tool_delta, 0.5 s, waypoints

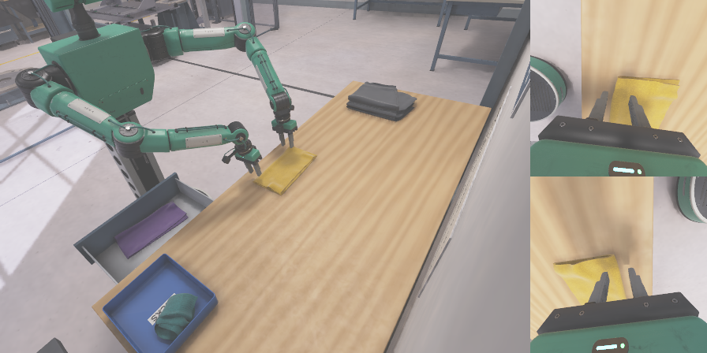R -127 803 933, 20 98 3, -77 14 62, 36. L 23 804 1113, 9 99 -12, 77 -15 -62, 39. Base. Camera 1646, -7 67 74, 99 10 0

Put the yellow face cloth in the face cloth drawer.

R502498525491508496500 L505492521508500495500
